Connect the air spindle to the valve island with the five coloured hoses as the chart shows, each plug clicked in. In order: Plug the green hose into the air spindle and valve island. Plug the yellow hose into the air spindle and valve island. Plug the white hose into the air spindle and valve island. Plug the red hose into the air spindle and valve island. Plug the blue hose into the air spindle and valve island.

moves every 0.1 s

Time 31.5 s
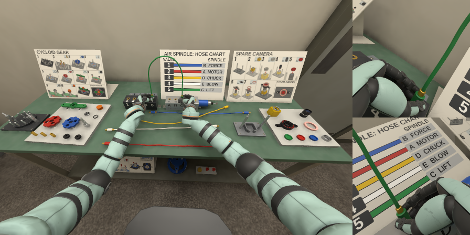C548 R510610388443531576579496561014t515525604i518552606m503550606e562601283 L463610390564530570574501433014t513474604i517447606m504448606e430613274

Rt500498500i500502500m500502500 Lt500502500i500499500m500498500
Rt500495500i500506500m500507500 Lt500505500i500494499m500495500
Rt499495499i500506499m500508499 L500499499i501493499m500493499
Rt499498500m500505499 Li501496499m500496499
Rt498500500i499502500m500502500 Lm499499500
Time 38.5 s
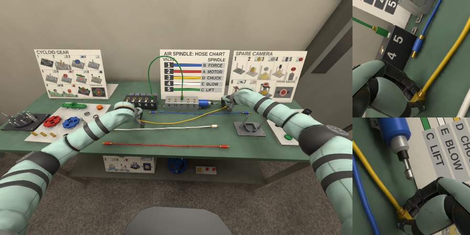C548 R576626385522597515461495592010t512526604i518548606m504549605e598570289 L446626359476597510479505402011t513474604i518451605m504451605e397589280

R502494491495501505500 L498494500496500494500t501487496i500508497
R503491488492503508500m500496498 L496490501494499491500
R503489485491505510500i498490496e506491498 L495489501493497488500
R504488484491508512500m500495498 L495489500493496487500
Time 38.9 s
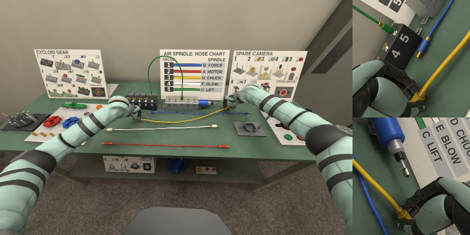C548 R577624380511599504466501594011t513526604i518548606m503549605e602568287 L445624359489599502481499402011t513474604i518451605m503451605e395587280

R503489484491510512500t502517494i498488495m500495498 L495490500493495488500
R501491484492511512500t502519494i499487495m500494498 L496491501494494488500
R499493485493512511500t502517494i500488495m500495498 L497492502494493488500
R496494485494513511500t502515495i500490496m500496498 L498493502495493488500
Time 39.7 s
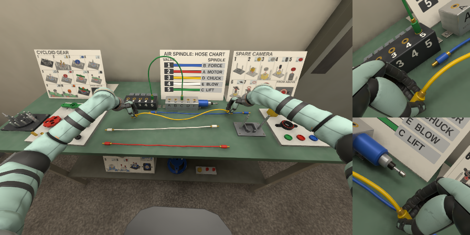C548 R574618367473596493501508600011t513526604i518549606m503549605e613565279 L443618361527596491500491400011t513474604i518451605m503451605e392586278

R487492487503512512500t501514496 L496491503503491487500
R484490488504511513500 L495491504504492487500
R481489490504511514500 L494490505504492487500
R477488492505510514500 L493488506505491486500
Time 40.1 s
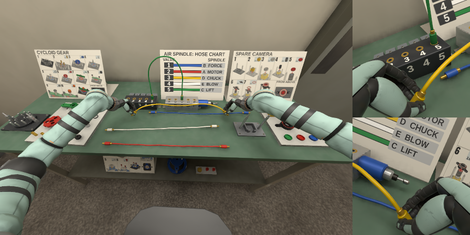C548 R566614363455589504518504598011t512526604i518549606m503549605e618565273 L441614364546589500511495401011t513474604i518451605m503451605e390588275

R474486493507510514500 L492486507506490486500
R471485494507511513500 L492484508507489487500t502487496
R470484496507511512500t502516495i499489496 L493484508507488488500
R469483499506511512500t502518493i499488495 L494483507506488488500t503486496i499509497
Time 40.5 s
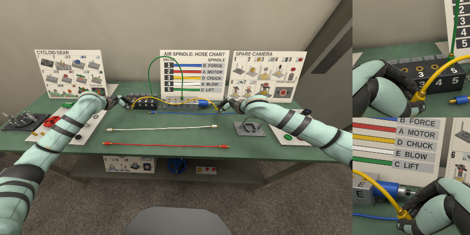C548 R553607362441578522534499594011t512526604i517549606m503549605e618571271 L438607368562577517527500404011t513474604i518451605m503451605e390591271

R468483501506512513500t502520493i499487495m501495498 L495482507506488488500t502484494i499511496m500505498
R468482504506513513500 L496483506505487488500t502488496i499509497m500504499
R468482508505514512500t502519493e475523515 L498483506505487488500t501486495i499510496
R468485510504514511500e469521518 L501484507505487489500t501488497i499509497
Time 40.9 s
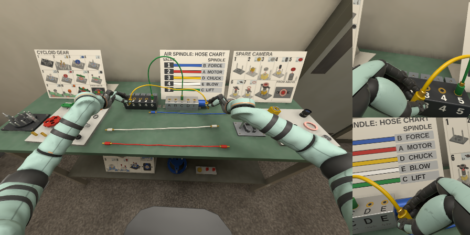C548 R539600365433563540552500586010t512526604i516549606m503549605e609581276 L437599372570562536545501411011t514474604i518450605m503451605e392595269

R469488513504514511500e464522517 L503488509504486489500t501486496i499510497
R471490518505514511500e460521517 L506491513505486489500t502484495i499511496m500505498
R472494522505514511500 L508493517505486490500t502482493i499513495m500506497
R475496527506514510500 L510496521506487490500
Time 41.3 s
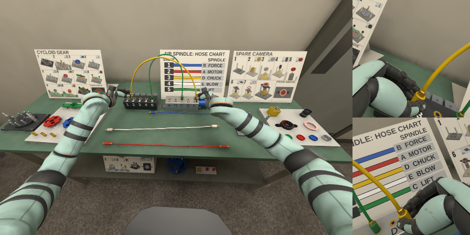C548 R526595373434549557568506573010t513527604i516549606m503549605e593590283 L439595379569548554563497422010t514473604i518451606m503451605e401602271

R479498530507513509500e449518510 L511498524508487491500
R486504527509511508500e455519503 L511504522510490493500t502483494
R493510521510508505500e466516498 L509508518511493494500
R497511513509504503500e477513496 L506510511510496497500
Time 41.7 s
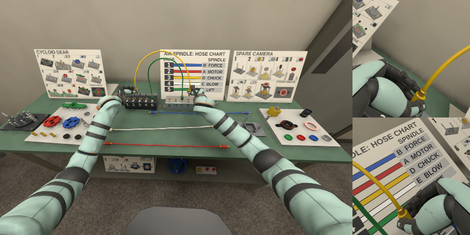C548 R519597386440534572578506562010t513527604i516549606m503549605e574597285 L443597389565531569573498432010t514473604i519451606m503451605e415608274

R500510506507502501500e487509495 L504509505508498499500
R501506501504501500500 L502505501t501485495i498511496m501504498
Rt500513496i501489496m500496499 Lt501488497i498509497m501503499
R501499499501500500500 Lt501488496
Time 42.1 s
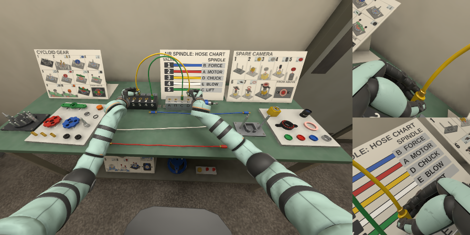C548 R519600388441528575579503561010t512527604i517549606m503550605e571600283 L443600391564525572574502433011t513474604i518450606m504451605e418610274

Rm500496498
Rt501513496
hold
hold
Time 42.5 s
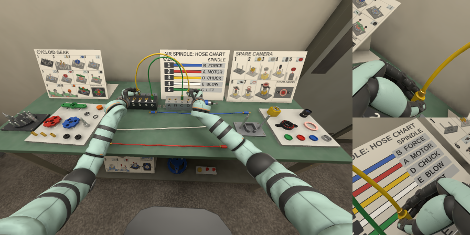C548 R519600388441528576579503561011t511526604i518549606m503550605e571600283 L443600391564526572574502433011t513474604i517450606m504450605e418610274

hold
L502497498
hold
L501498499
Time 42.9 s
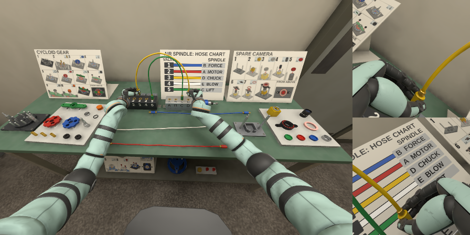C548 R519600388441528576579503561011t511526604i518549606m503550605e571600283 L444599391564526572574502433011t513474604i517450606m504450605e419610274

Rt503513496i499490497
hold
R500497499499500500500
R501495500498500501500e496500501
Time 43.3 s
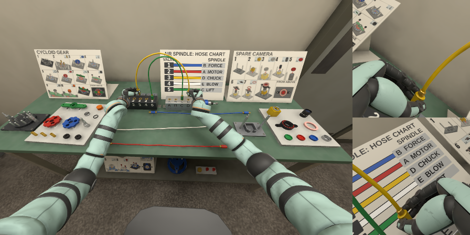C548 R519600388441529575579503561011t512526604i518549606m503550605e571600283 L444600391564526572574502433011t513474604i517450606m504450605e419610274

R501493501498500502500e494501501
R501494501498500502500e494500501
R501495500e495499501
hold
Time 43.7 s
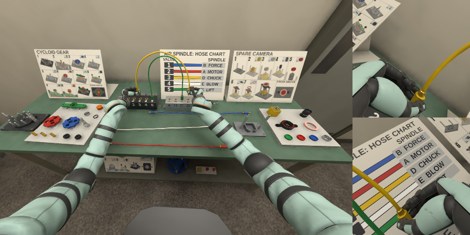C548 R519598389440529574579507561011t512526604i518549606m503550605e569600283 L444599391564526572574502433011t513474604i517450606m504450605e419610274

hold
hold
R501503498501500501500 L500502498
R501508496502500500500e496508494 L500506497501500501500
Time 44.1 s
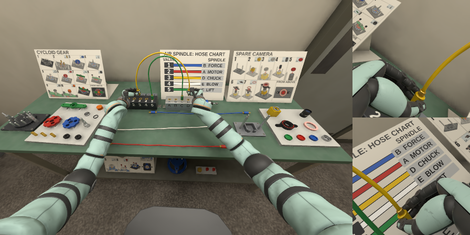C548 R519599389440528575579506561011t512526604i518549606m503550605e569601283 L444601391564526572574503433011t513474604i517450606m504450605e419610274

R501510496503500500500e494510492 L500508498501500502500
R501510497504500500500e494508493 L500509498501500502500
R501509498503500500500e496505495 L501508498
R501508499 L501506499
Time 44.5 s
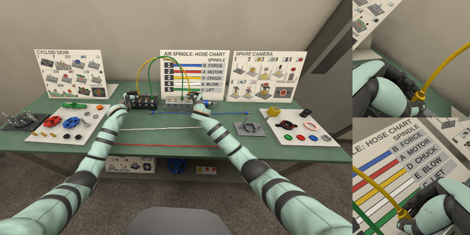C548 R519604388440525576579504561011t512526604i518549606m503550605e567605280 L444605391564526573574505433011t513474604i517450606m504450605e419612272

R500506499501500500500 L500504499
R500505499 L500503499
R501504499 L501503499
R501502498 L501502499
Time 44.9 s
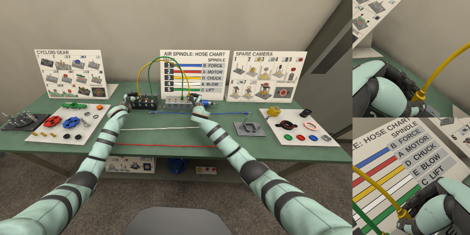C548 R519607388440525576579503561011t513526604i518549606m503550605e566606279 L444607391564526573574505433011t514473604i517450606m504450605e420612272

Lt500488496m500504498
R500500499t502515495i499489495 Lt500487496i500511496m500505498
R500500500t502516495i499488495 Lt500485495i500512495
Rt502518493i499487494m500494498 Lt501483494i499513495m500506497
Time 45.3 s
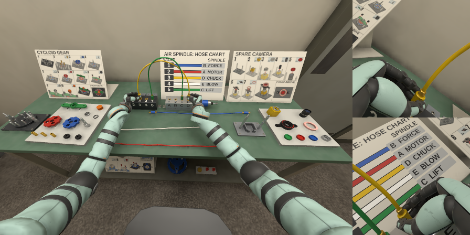C548 R519607388440525576579503561011t513526604i518549606m503550605e566606279 L443607391564526573574505433010t513474604i519451606m504450605e420612272

Rt502519493i499486494
Rt503523491i499483493m501493497 L500500499t501478492i498515494m500507497
R500502500t504529487i499479490m501490496 L501503500t503472487i499519491m500509496
R500504500t504530485i498478489m501490495 L501505500t503472486i499520490m501510495
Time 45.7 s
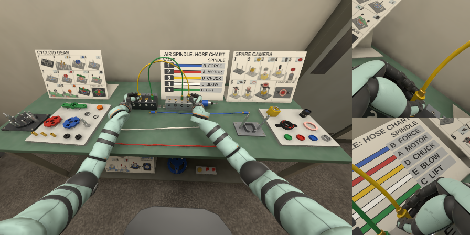C548 R519608389440525576579503561010t513527604i518549606m504549605e566606279 L443608391564526573574505433009t513472604i515450605m503451605e420612273

R500506501t504531485i497478489m500489495 L501507500t503471486i500522489m501511495
R500507501i499477489 L502506500i501523489
L501505500
L501504501
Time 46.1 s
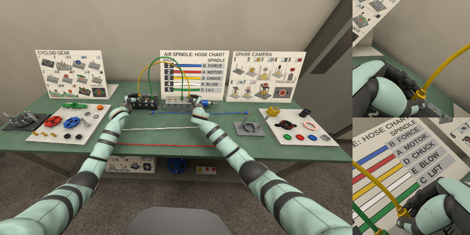C548 R519609389440524576579503561009t514528604i517549606m503549605e565606280 L443609392564525573574505433009t515472604i519450606m504451605e421613273

hold
hold
R499503500
Rt502530485i499476488
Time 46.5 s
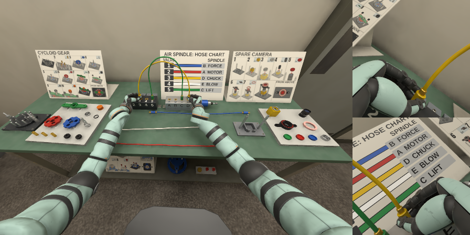C548 R519609389440524576579503561009t514528604i517549606m503549605e565606280 L444609392564525573574505433009t515472604i519450606m504451605e421612273

hold
hold
R498504500 L500505500
R498506500 L500508500
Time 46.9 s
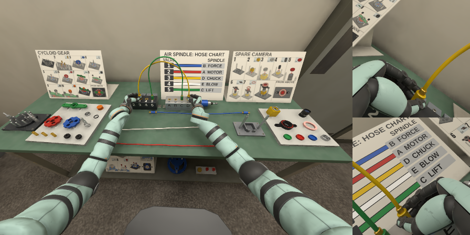C548 R519609389440524576579503561009t514528604i518549606m503549605e565606280 L443609392564525573574506433009t515472604i519450606m504451605e421613273

R498507500 L501509501t500471486
R497507500t501529485 L501510501
hold
Rt503529486 Lt501472486i497522489
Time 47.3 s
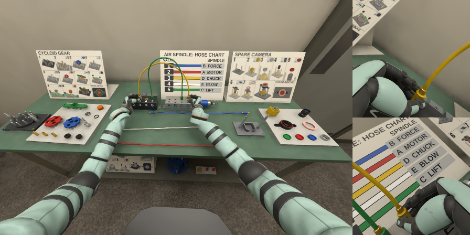C548 R519610390440524576579502561009t514528604i518549606m503550605e564606280 L443611392564525573574506433009t515472604i519450606m504450605e421613274

hold
L501506501
hold
hold
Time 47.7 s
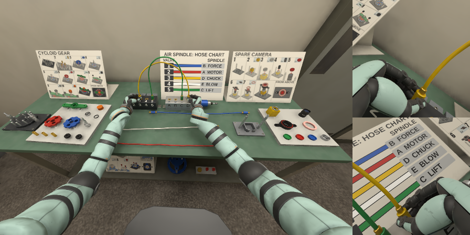C548 R519610390440524576579502561009t515528604i518549606m503550605e565606280 L443611392564525573574506433009t516472603i519450606m504450605e421613274

hold
hold
R497508501
R496509501
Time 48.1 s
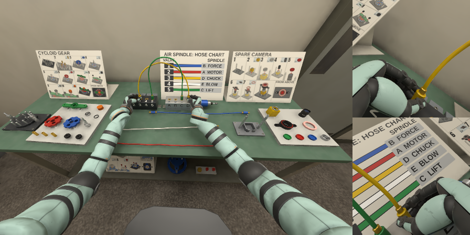C548 R519610390440524576579502561009t515528604i518549606m503550605e564606280 L443611392564525573574506433009t516472603i519450606m504450605e421613274

R496508500
R496509500
hold
hold
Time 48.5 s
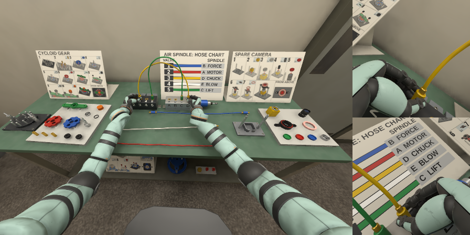C547 R518611390440524576579502561009t515528604i519550606m503550605e564606280 L443611392564525573574506433009t516471603i519450606m504450605e421613274

R497505500 L501503501
R498502500 L501501500
R500499499 L501499499
R500497499 L501497499
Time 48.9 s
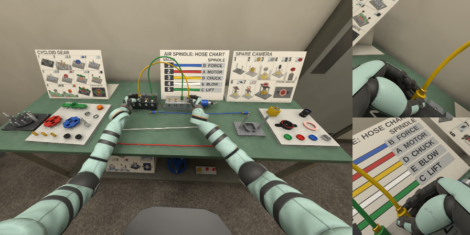C548 R519610388440525576579503561009t514528604i518549606m503550605e565606279 L444610391564526573574505433009t515472604i519450606m504450605e421613272

R500497499
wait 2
Rt502516495i499488496m501494498 Lt501485495i499512496m500506498
Rt501500500i501500500m500499500 Lt501500500i500501500m500501500
Rt500499500i500501500m500501500 Lt500501500i500499500m500499500
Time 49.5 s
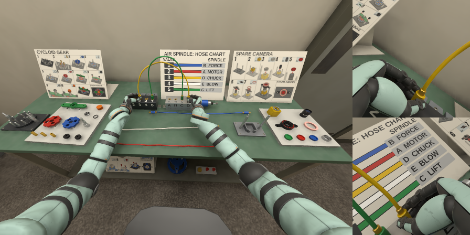C548 R519610388440525576579503561011t513527604i518550606m503551606e565607278 L444610391564526573574505433011t514473604i519449606m504450606e421613271

Rt500499500i500501500m500502500 L501498499t500501500i500499500m500498500
Rt500499499i499502499m500502499 Lt500501499i500498499m500498499
Rt500498499i500502499m500502499 Lt500502499i500498499m500497499
Rt500494500i500508499m500506500 Lt499506500i499494499m500494500
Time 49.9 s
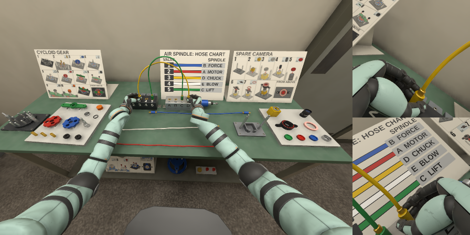C548 R519610388440525576579503561017t513524604i518553606m503554605e565607278 L444610391564526573574505433016t514475603i519446605m504446605e421613271

Rt500495500i500506499m500505500 Lt499505501i499495500m500495500
Rt500498501i500503500m500503500 Lt499502501i499497500m500497500
hold
hold
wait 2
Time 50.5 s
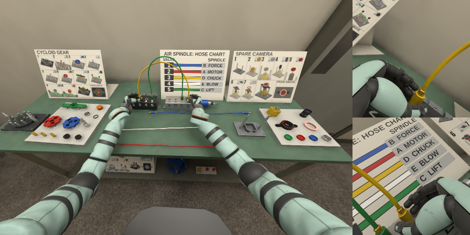C548 R519610388440525576579503561024t513521605i518558606m503558605e565607278 L444610391564526573574505433023t513478604i518442605m504442605e421613271

R505496493 L496496493
R510493487 L491493487500500501500
R513488482499498497500 L487488482499501503500e476497490
R514484478497497494500e519506490 L486483479497503506500e467492490
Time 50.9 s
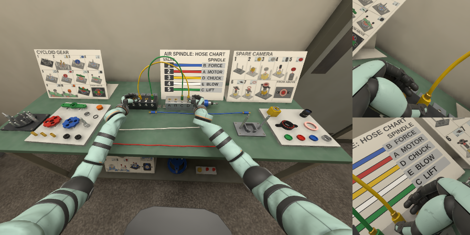C548 R522607383440527575578502562024t513521605i518558606m503558605e570609275 L440607386563528572574506433023t513478604i518442605m504442605e415613268

R512482478495494488500 L488482478495505511500e463486493
R510481480493492483500 L491482479493507516500
R508482481492491481500 L492481479491508519500
R507483481492490480500 L493482478491508520500
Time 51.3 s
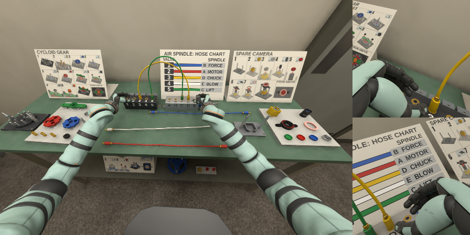C548 R527600374441547565571492570024t513521605i518558606m503558605e580607274 L435601377561549563565514426023t513478604i518442605m504442605e399605265

R508483480492489480500 L493483477491508519500
R509484479491490480500 L492484477491508519500
R511485480491490480500e520479509 L491485477491508519500
R513487481491490480500e520478509 L489487477491508519500
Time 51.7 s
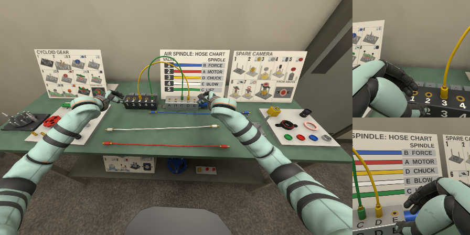C548 R531595365450571549555482582024t513521605i518557606m503558605e590600277 L431595366549572549551521417023t513478604i518442605m504442605e386592264

R515490481491491480500e518479507 L487490478490508520500
R517492482491491480500 L487492478490508520500
R518495483491490480500 L486494478491508519500
R518500484491490480500 L485498479491507519500
